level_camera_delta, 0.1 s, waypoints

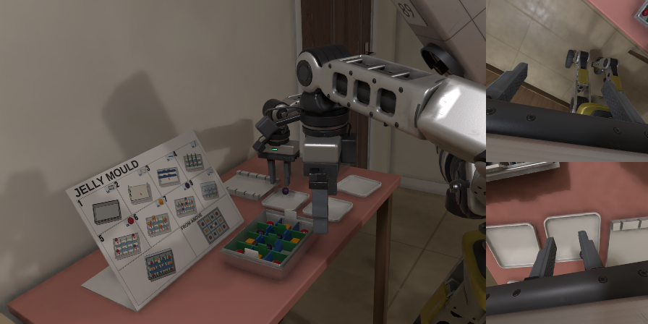R 62 553 1180, 0 100 0, -88 0 47, 34. L 99 331 605, 0 100 0, 29 0 96, 110. Base. Camera 647, -3 38 92, 100 8 0

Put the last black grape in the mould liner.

R511505551500498499500 L500500501 B499500500
